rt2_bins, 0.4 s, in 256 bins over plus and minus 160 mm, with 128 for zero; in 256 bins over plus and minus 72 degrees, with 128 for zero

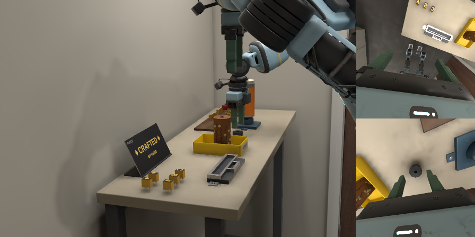R 480 -432 52, 0 0 -100, -25 -97 0, 56. L 423 89 324, 0 0 -100, 0 -100 0, 110. Base. Camera 289 1145 443, 25 -94 -23, -97 -25 -4

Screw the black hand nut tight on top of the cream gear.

0 128 128 104 129 128 127 124 128 128 128 128 128 128 0 128 128 128
